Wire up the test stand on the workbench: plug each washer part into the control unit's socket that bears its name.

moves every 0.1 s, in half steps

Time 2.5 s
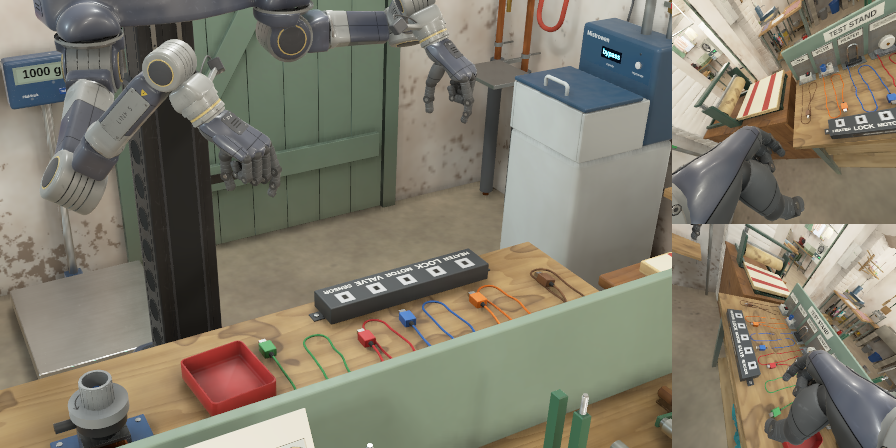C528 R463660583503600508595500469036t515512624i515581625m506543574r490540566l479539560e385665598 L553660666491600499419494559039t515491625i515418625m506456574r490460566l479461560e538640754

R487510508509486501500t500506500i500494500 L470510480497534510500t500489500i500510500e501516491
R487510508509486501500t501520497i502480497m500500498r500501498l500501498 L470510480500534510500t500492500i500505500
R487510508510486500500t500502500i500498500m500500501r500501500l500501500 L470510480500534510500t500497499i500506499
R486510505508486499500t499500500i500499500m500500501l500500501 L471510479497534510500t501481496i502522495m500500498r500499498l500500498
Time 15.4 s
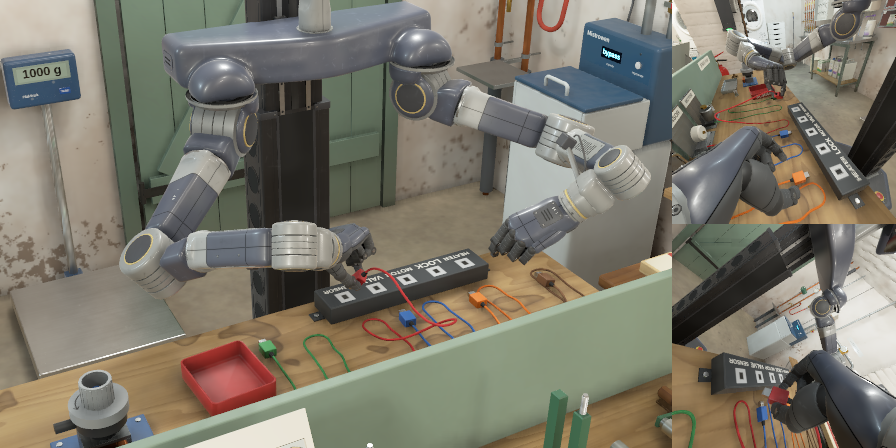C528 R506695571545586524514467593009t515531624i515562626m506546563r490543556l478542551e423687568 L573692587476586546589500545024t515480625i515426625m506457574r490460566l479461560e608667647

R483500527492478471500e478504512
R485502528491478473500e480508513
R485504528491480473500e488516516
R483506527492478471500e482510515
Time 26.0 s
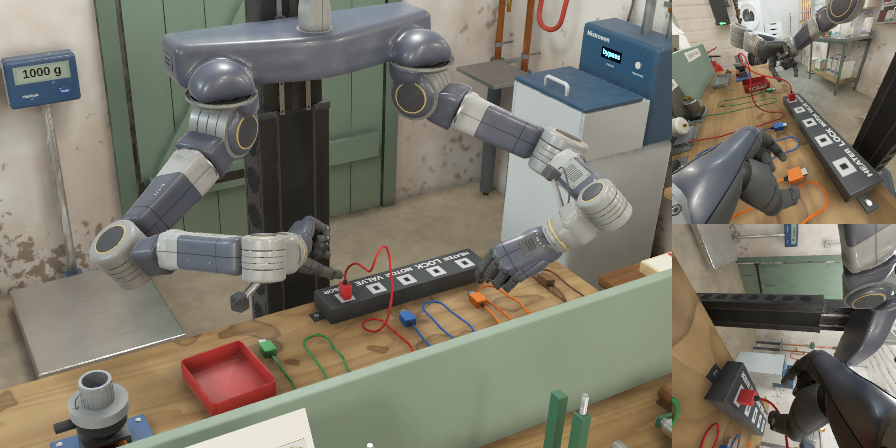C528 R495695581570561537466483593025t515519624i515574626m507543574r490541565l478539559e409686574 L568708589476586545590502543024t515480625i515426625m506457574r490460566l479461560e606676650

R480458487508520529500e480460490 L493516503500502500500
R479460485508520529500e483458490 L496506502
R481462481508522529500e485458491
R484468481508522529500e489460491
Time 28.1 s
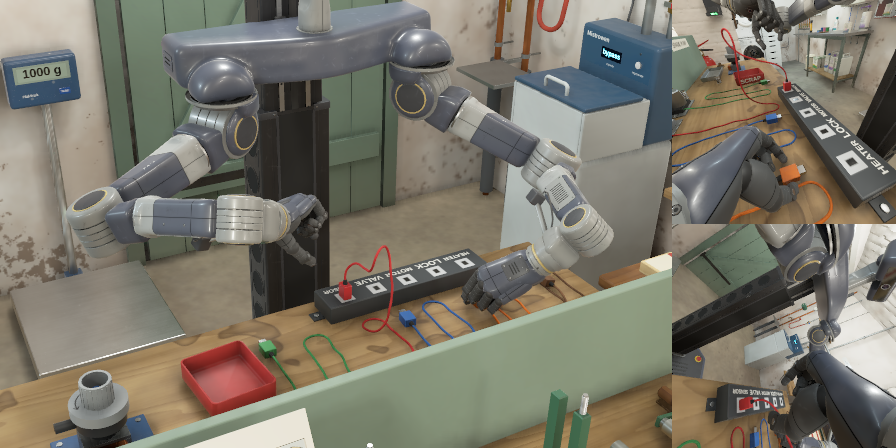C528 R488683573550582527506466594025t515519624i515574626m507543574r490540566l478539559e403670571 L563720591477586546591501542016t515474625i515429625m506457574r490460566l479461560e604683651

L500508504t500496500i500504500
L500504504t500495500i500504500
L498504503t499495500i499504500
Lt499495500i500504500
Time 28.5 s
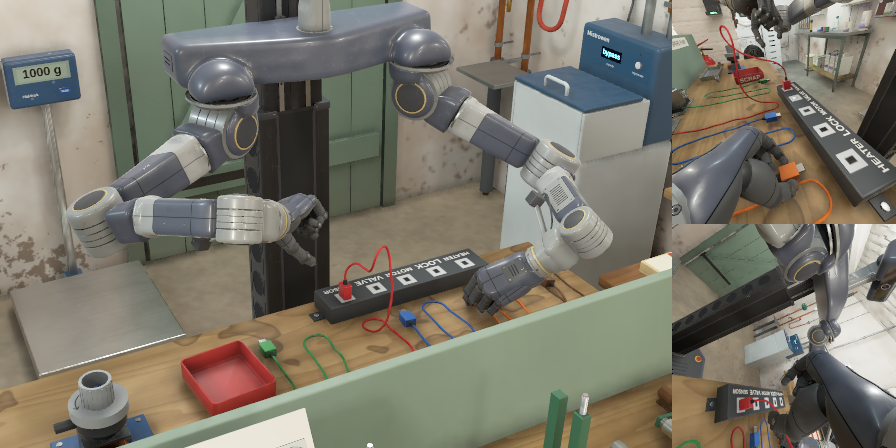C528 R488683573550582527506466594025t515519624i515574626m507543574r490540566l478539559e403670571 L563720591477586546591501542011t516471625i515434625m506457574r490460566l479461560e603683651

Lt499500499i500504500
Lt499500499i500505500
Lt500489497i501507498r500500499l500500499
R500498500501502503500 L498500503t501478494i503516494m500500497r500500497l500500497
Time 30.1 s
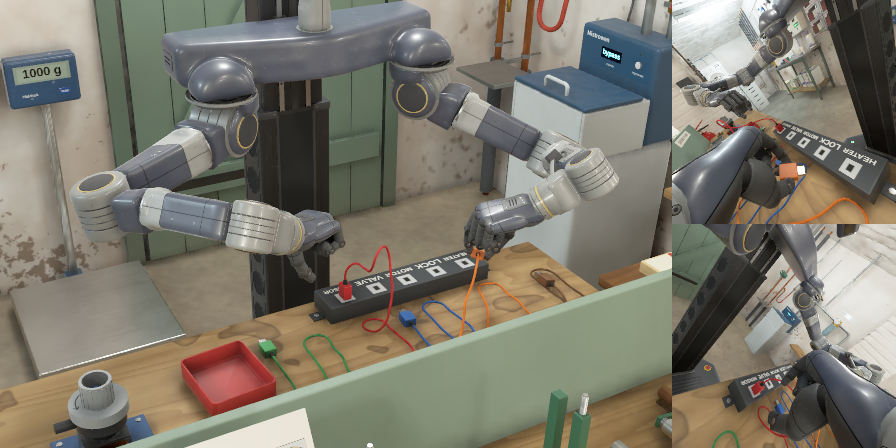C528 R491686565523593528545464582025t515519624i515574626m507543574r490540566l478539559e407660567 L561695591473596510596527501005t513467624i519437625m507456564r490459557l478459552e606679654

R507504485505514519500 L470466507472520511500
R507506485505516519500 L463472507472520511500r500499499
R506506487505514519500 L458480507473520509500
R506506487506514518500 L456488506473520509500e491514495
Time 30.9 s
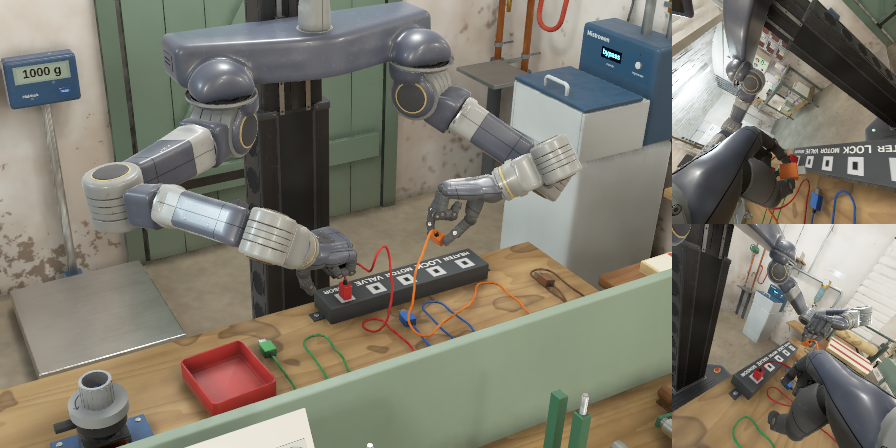C528 R493689558503594533569474568025t515519624i515574626m507543574r490540566l478539559e413654563 L544688592458589482586533461006t513467624i519437625m507455563r490458556l478458551e602687652

R506506487507516519500e518482490 L454502507473520509500
R507506485505514519500 L455504505472520511500
R507506485505514519500 L456506506470520510500
R507506485505514519500 L456510506472520511500
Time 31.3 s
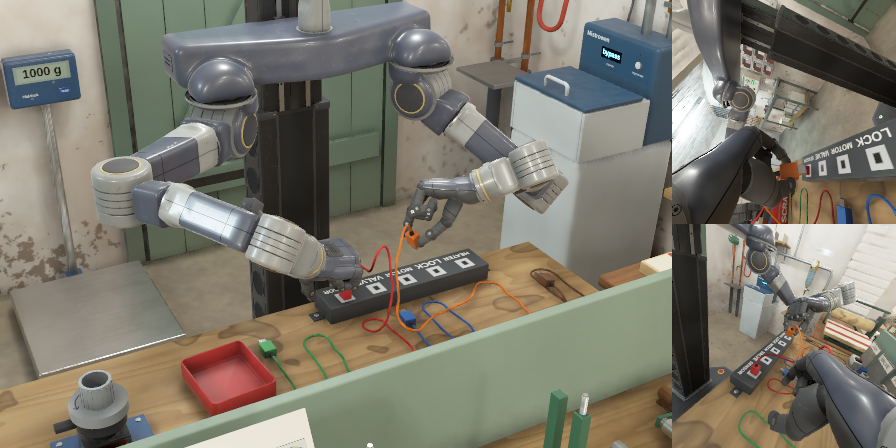C528 R494691554492592538581483557025t515519624i515574626m507543574r490540566l478539559e417651561 L532689593447579469575527440006t515467624i519437625m507455563r490457556l478458551e598692650

R506506487505514519500 L456512506472520511500
R506506487505514519500 L459518505471520508500e480520497
R506504490506514518500 L462524505471520508500e481520500
R504504493506514518500 L466532505473520509500
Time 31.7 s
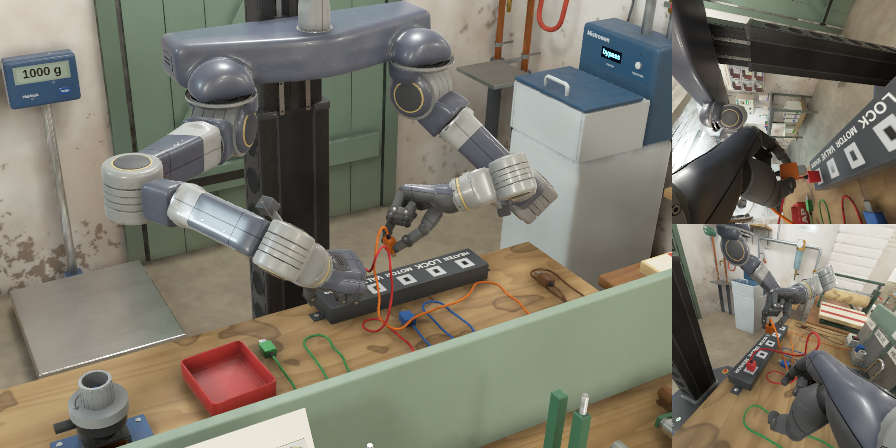C528 R495692551483588544588493547025t515519624i515574626m507543574r490540566l478539559e421648559 L522692593436567463563517424006t515467624i519437625m507455563r490457556l478458551e593698650

R503502495505512515500 L475538503472520511500
R503500499503508511500 L483538504471520508500
L493536503474520508500
L498528503480516506500
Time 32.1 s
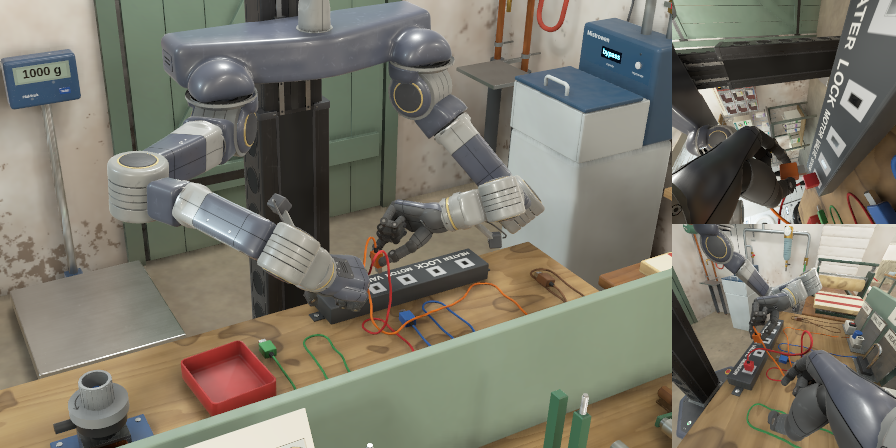C528 R496693550479586547591500541025t515519624i515574626m507543574r490540566l478539559e423647559 L518700593426554460549504413006t515467624i519437625m507455563r490457556l478458551e588704652

L499518502488508504500
L502510501
hold
hold
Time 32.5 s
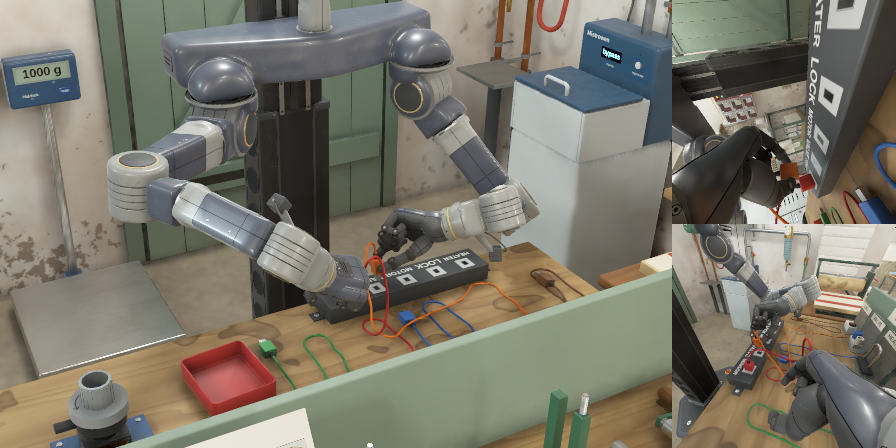C528 R496692550479586547591500541025t515519624i515574626m507543574r490540566l478539559e423647559 L518703593423551460546500411006t515467624i519437625m507455563r490457556l478458551e586706654

hold
hold
Lt506476491i500522491
Lt506478492i499520492
Lt505480493i499518493
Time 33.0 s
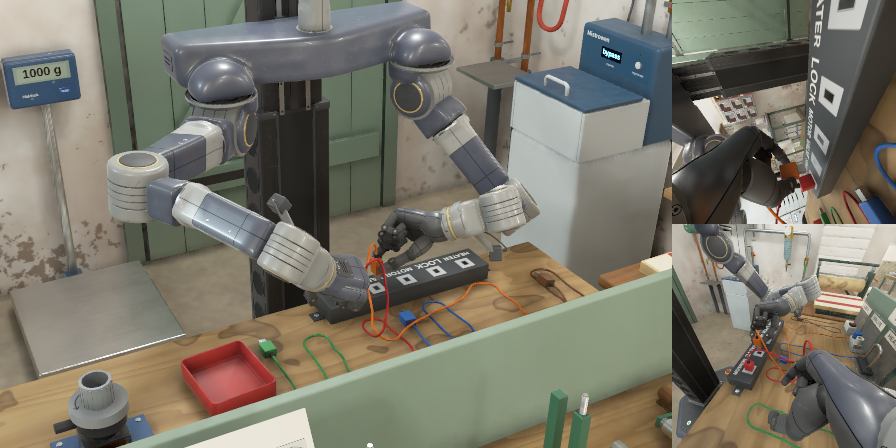C528 R496692551479586547591500541025t515519624i515574626m507543574r490540566l478539559e422647559 L518703593424551460546500411006t516468624i518437625m507455563r490457556l478458551e587706654

Lt502481493i501516494
Lt499483494i502515495
Lt498484495
Lt498485495i503515495
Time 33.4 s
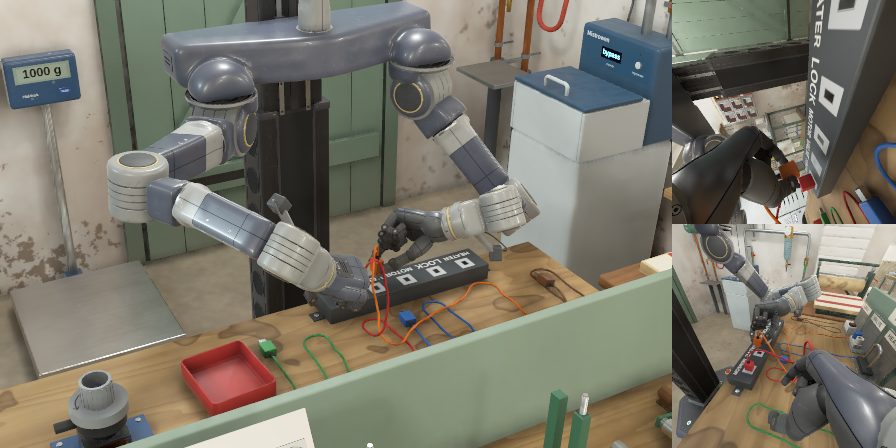C528 R496693551479586547591500541025t515519624i515574626m507543574r490540566l478539559e423647559 L518703593424551460546500411007t518467624i515436625m507455563r490457556l478458551e587706653

hold
Lt498485495
Li502514496
hold
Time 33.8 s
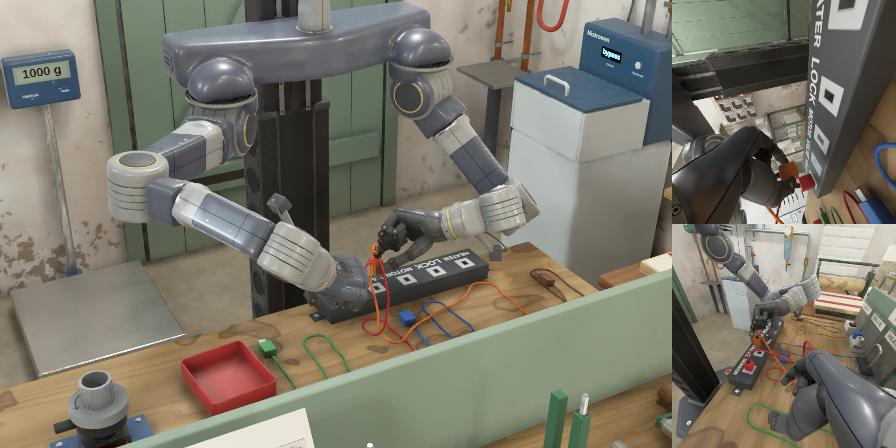C528 R496693551479586547591500541025t515519624i515574626m507543574r490540566l478539559e423647559 L518703593424551460546500411007t516467624i516436625m507455563r490457556l478458551e587706653

Lt500486496
Li502515495
hold
L499506502502500501500
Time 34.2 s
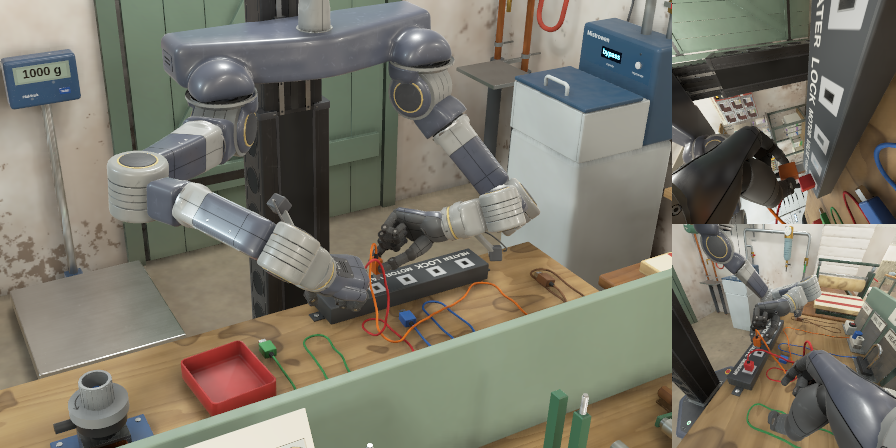C528 R496693551479586547591500541025t515519624i515574626m507543574r490540566l478539559e423647559 L518703593424551460546500411007t515468624i516436625m507455563r490457556l478458551e587706653

L501516498506498501500
L501520498
L500516500t500486496
L501512503
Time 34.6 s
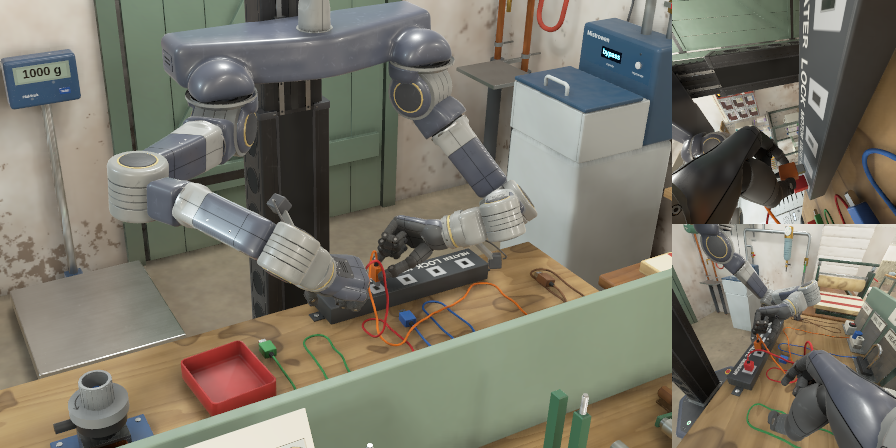C528 R496693550479586547591500541025t515519624i515574626m507543574r490540566l478539559e423647559 L518706593423551461547503412007t514468624i516436625m507455563r490457556l478458551e585707654

L501510503e503498502
L500510500502500501500
L500508500503500502500
L502506501
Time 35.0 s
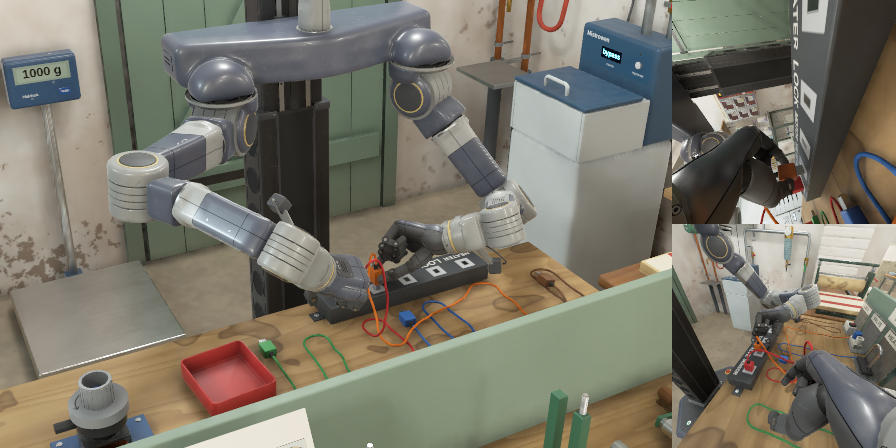C528 R496692551479586547591500541025t515519624i515574626m507543574r490540566l478539559e423647559 L518709593423551462547505412007t512467624i516436625m507455563r490457556l478458551e585707655

R500500500
L500504500
L500504500501498498500
hold
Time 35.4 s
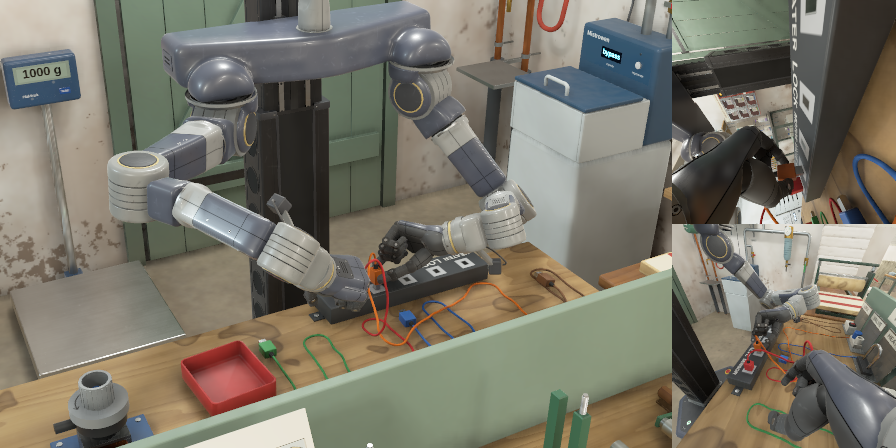C528 R496693550479586547591500541025t515519624i515574626m507543574r490540566l478539559e423647558 L518709593423551462547505412006t511467624i516436625m507455563r490457556l478458551e585707655

hold
L500500500
L500498500
L500490500
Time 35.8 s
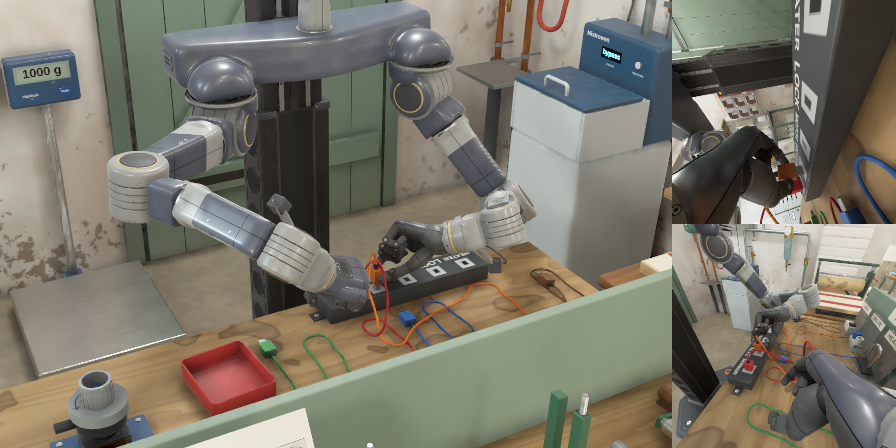C528 R496693550479586547591500541025t515519624i515574626m507543574r490540566l478539559e423648558 L518708593423552462547505412007t512467624i516436625m507455563r490457556l478458551e585707655

L499482502498500499500
L498478503
L498480503
L499486502498500499500
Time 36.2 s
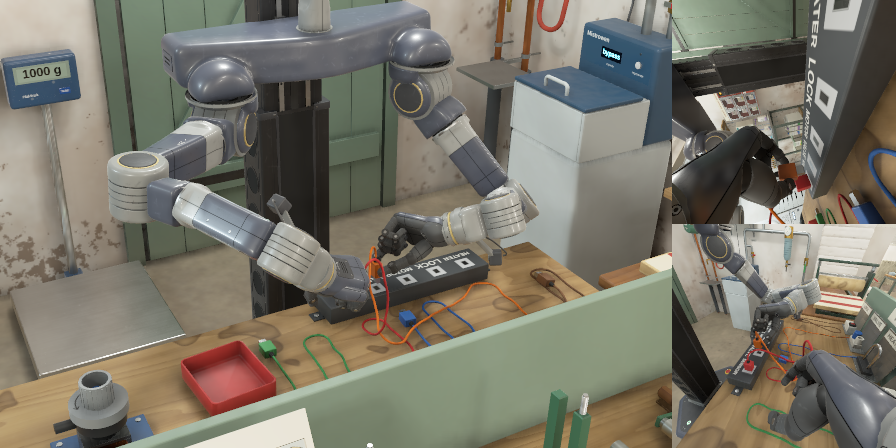C528 R496693550479586547591500541025t515519624i515574626m507543574r490540566l478539559e423647558 L518704593424552461547504412007t512467624i516436625m507455563r490457556l478458551e586706654

L501492503
L501496503
hold
hold
L502500501504498505500
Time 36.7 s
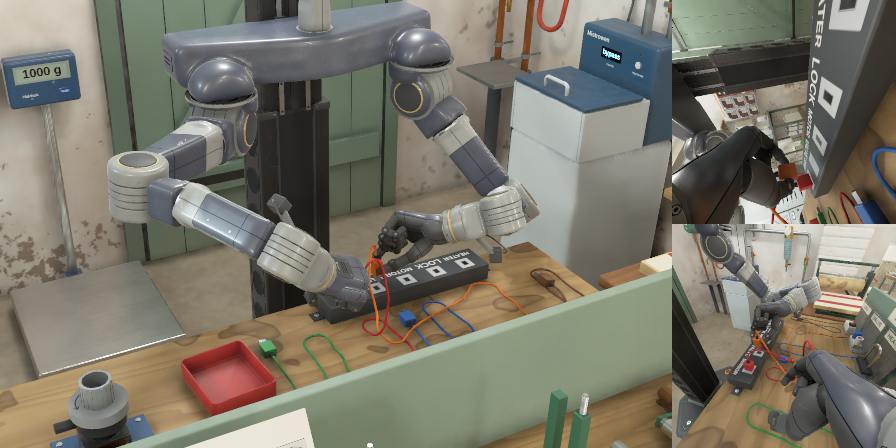C528 R496693550479586547591500541025t515519624i515574626m507543574r490540566l478539559e423647558 L518704593424552461547504412007t512467624i516436625m507455563r490457556l478458551e586706653

L502504501507496507500
L502504501510496506500
L501504503510496506500
L501506503507498504500
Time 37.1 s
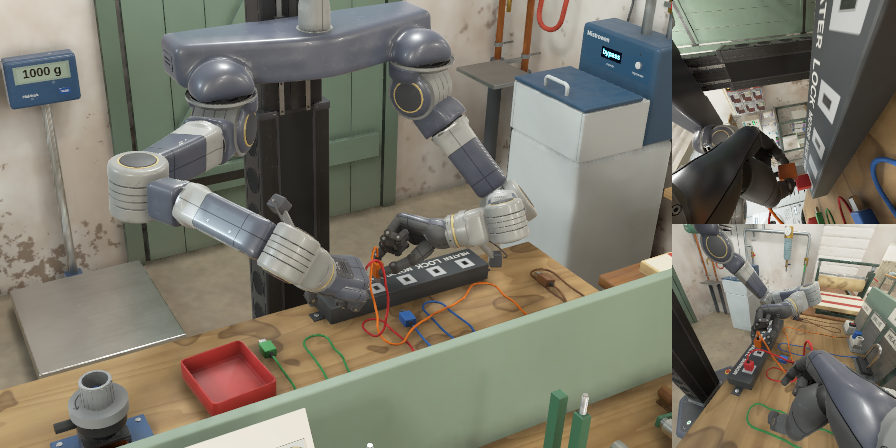C528 R496693550479586547591500541025t515519624i515574626m507543574r490540566l478539559e423647559 L518705593422551463550512414007t512467624i516436625m507455563r490457556l478458551e585707655

L499508502
L499510502
L499512502
L501512503
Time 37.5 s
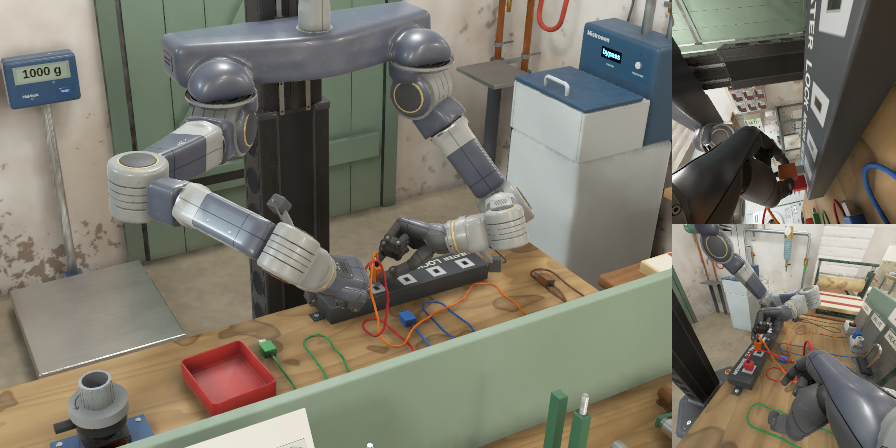C528 R496693550479586547591500541025t515519624i515574626m507543574r490540566l478539559e423647559 L518707593422551463550514414007t512467624i516436625m507455563r490457556l478458551e584708655

L501510503e503498502
L502508501502500501500
L502508501503500502500
hold
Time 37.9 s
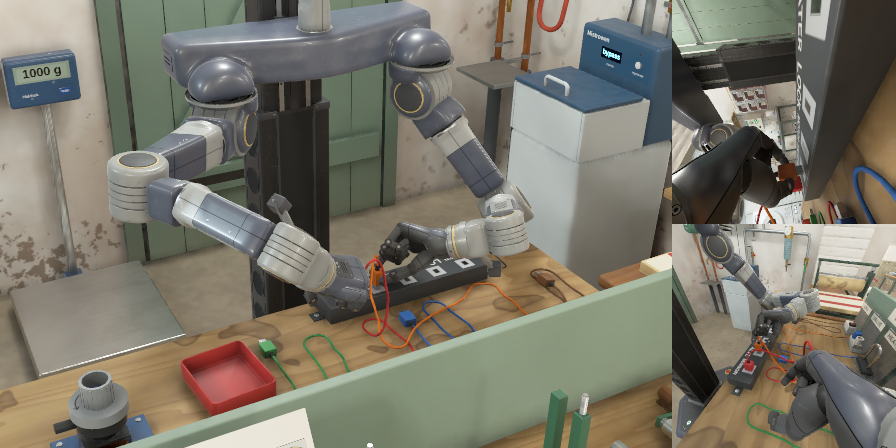C528 R496693550479586547591500541025t515519624i515574626m507543574r490540566l478539559e423647559 L518709593422550464549515414007t512467624i516436625m507455563r490457556l478458551e584709656

hold
L500502500
hold
Lt503483494i503518494
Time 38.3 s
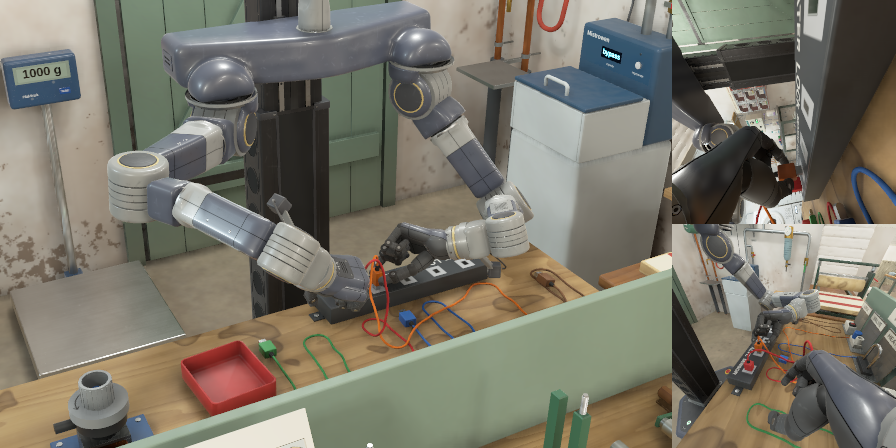C528 R496693550479586547591500541025t515519624i515574626m507543574r490540566l478539559e423647558 L518709593421550464549516414007t511467624i516436625m507455563r490457556l478458551e584709656

L501506498504500500500t504475490i504526490
L502510497508500502500t504473489i504528488
L502512497508500502500
L502512497506498501500t506476490
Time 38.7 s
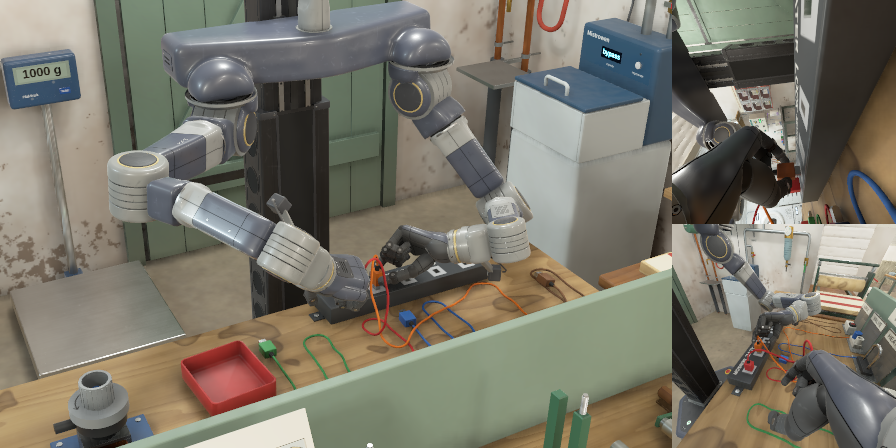C528 R496692551479586547591500541025t515519624i515574626m507543574r490540566l478539559e423647558 L518710593420550467548521415004t509464623i517435625m507455563r490457556l478458551e584709655

L500510496504498500500
hold
hold
Lt508477491i503529488
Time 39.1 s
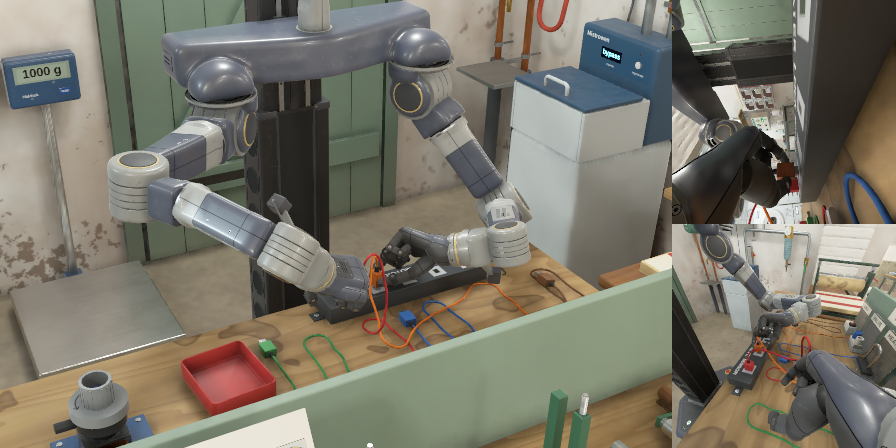C528 R496693550479586547591500541025t515519624i515574626m507543574r490540566l478539559e423648558 L518711592420550467549523416004t509464623i518435626m507455563r490457556l478458551e584709655

hold
L501504498
Lt508477491i505527489
L500502500495500497500t503489496i502514496
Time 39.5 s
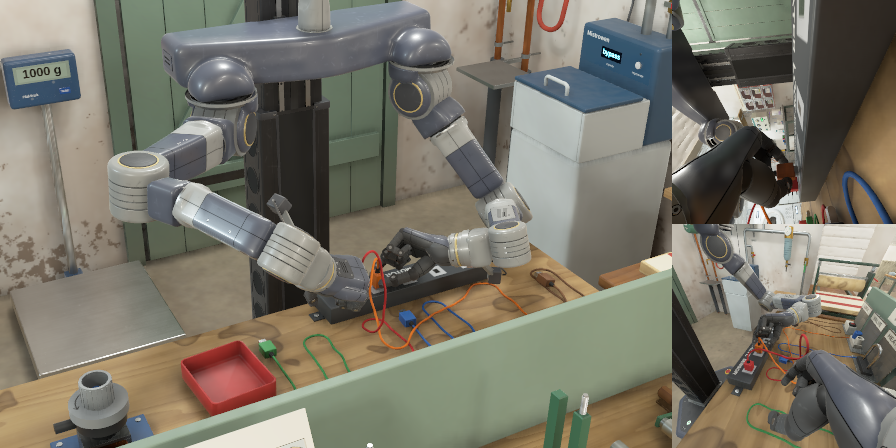C528 R496693550479586547591500541025t515519624i515574626m507543574r490540566l478539559e423647558 L519711592420550467549523416005t510465623i515435625m507455563r490457556l478458551e584709655

L498498503489500495500t499500500i500499500
L498496503490498494500t500501500i500498500
Lt500502500i500498500
Lt500503500i500498500
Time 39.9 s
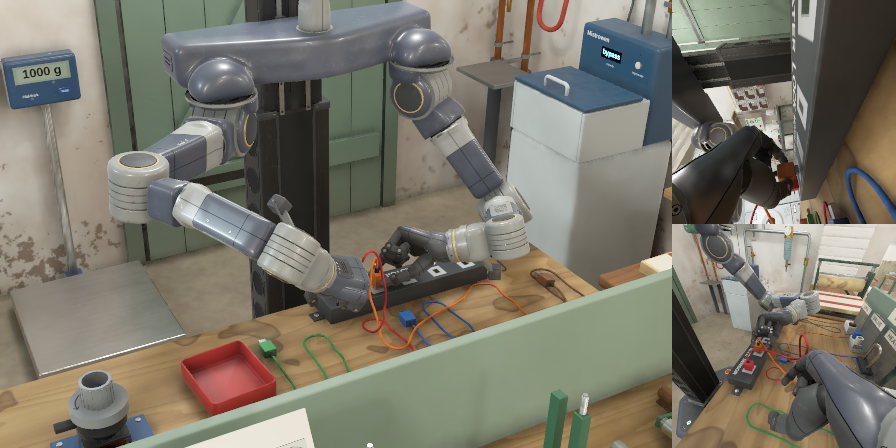C528 R496693550479586547591500541025t515519624i515574626m507543574r490540566l478539559e423647558 L518710592422551464550516415009t510467623i515432625m507455563r490457556l478458551e584709656

Li500498500
Lt500503500i500499500m500500501r500500501l500500501
Lt502504501i500502500m500501506r500502504
L498490503496504500500t504504501i500502500m500502507r500501503l501502505
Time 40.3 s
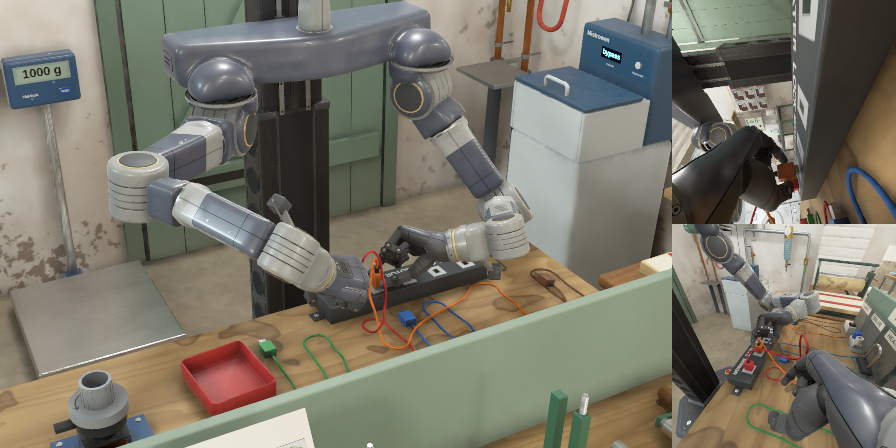C528 R496693550479586547591500541025t515519624i515574626m507543574r490540566l478539559e423647558 L518710592422551464550516415013t510471624i515431625m507456565r490458557l478458552e584709656

L495478504492506498500m500501507r500502506l500501504
L495472504490506494500t503502500m500501504l500501502
L495470504490508494500t502499500i500501500m499499504r500501505l500501504
L496478502490506496500t501493500i501510500r500500504l501501504
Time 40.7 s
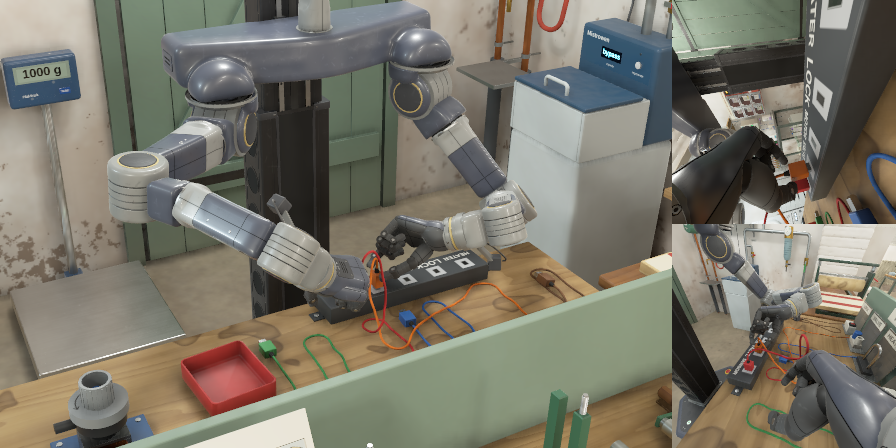C528 R496693550479586547591500541025t515519624i515574626m507543574r490540566l478539559e423647558 L517705593422551465546509411014t515474624i515432625m507458572r490460564l478460557e586706653

L498490499t501496499i501505499r500500502
Lt502482495i503518494m500500499r500499499l500500499
Lt500497500i500505500m500500501r499500500l500500501
L499502502i499498502r500500501l500500501
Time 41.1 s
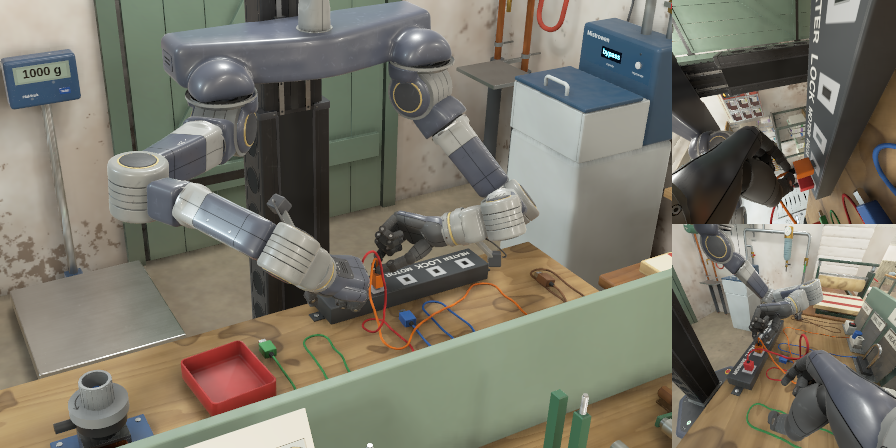C528 R496693550479586547591500541025t515519624i515574626m507543574r490540566l478539559e423647559 L517704592422551464545506411000t516463623i517445623m506457573r490460565l479461559e586706652

Lt500495499i500504499m500499500r500500501l501500500
L501502503t502476490i504522489m500500497r500500497l501500497
L501504503t505464481i507533480e506496499
L501506503t503474488i505525487m500500497r500500497l501500497
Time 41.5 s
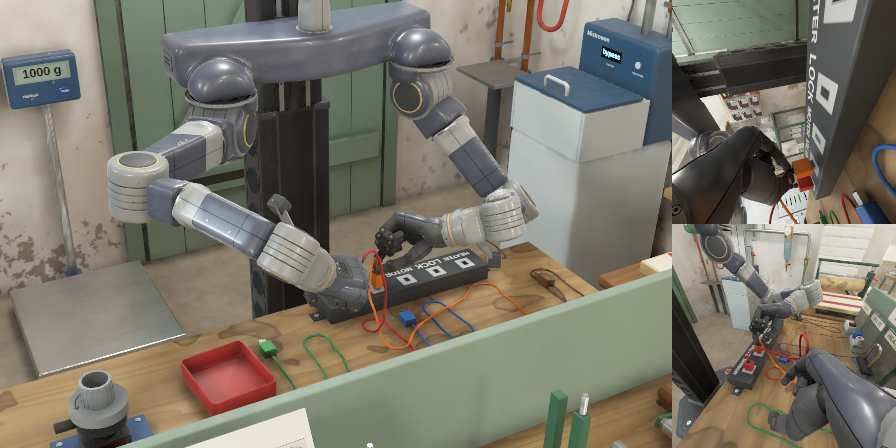C528 R496693550479586547591500541025t515519624i515574626m507543574r490540566l478539559e423647559 L517704592422551464545507411000t516461623i517445624m506456572r490460564l479461558e586706652

L502510501t503474487i505526486m500500497r500500497l501500497
L503514499t504471485i506529484m500500497
L503518499m500500497r500500497l500500498
L504522498t504473487i506527486m500500497r500499497l500500498
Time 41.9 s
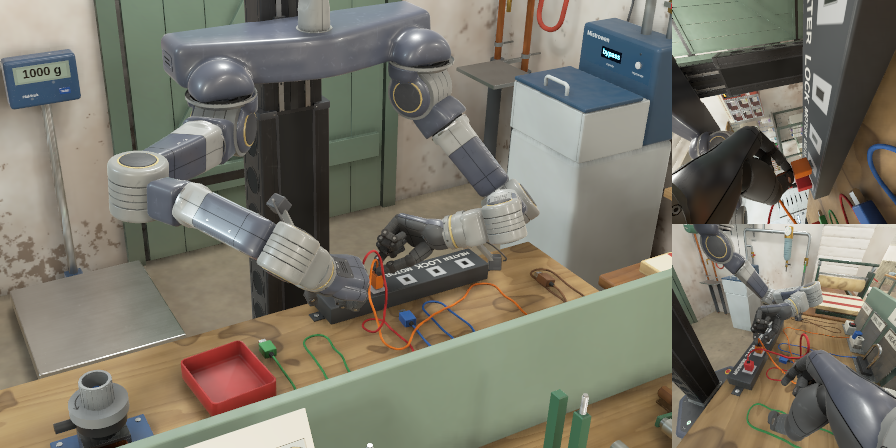C528 R496692550479586547591500541025t515519624i515574626m507543574r490540566l478539559e423647558 L517705592421550464545506411000t515460623i516445624m506456569r490460561l480461555e586706653

L504526498t503476489i505525488m500500497
L502528497t504478490i505524489m500500497r500499498l500499498
L502524497502500497500t503480492i504522490m500500497
Lt504484494i504520492r499499498
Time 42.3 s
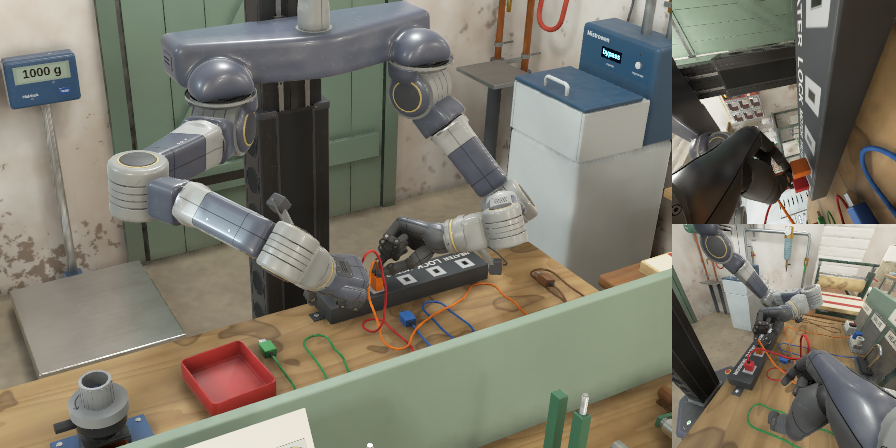C528 R495692551479586547591500541025t515519624i515574626m507543574r490540566l478539559e423648558 L518706592421549464544507411000t514459622i516444625m506456565r490459558l479460552e586706653

Lt503486495i503518493m500499498l500499499
Lt503489496i503516494r500499499
Lt503491497i502514495r500498499l500499499
Lt503493498i502512496r500499500
L499518497t503496498i502509497m500500501l500500501
L497512501t502507501i500498500m500501505r500500503l501501503
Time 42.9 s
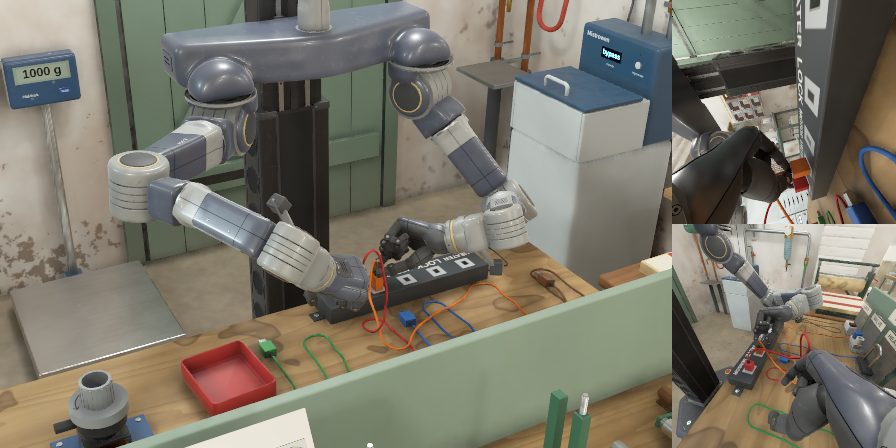C528 R496693551479586547591500541025t515519624i515574626m507543574r490540566l478539559e423648558 L518706592420549464544507411000t513459623i516443625m506455563r490457556l478459551e586706653

L495506504t502518501i499487500m500501509r500502508l501502507
L494500506t501520502i499484501m500501509r500502505l500501505
R505498508 L499484509t501518501i499483501r500501503
R516498517 L512468512t501508500i500492500r500500502l500500502
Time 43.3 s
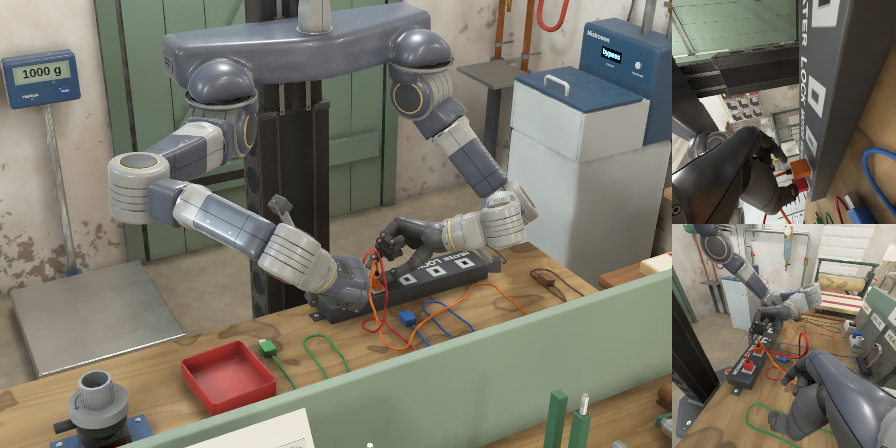C528 R496693550479586547591500541025t515519624i515574626m507543574r490540566l478539559e423648558 L517706592422551465545507411019t515477624i515429626m506456572r490459562l478460557e586706653

R535502526e518496494 L527452517501498498500t500502500i500499500m500500501e522480502
R555506536e529496492 L540438522504496498500t500499500m500500501r500500502e530472504
R566508545e537502490 L551434527509492496500r500500502l501500501e545460511
R571510548e541506490 L559440529518488494500e553452521
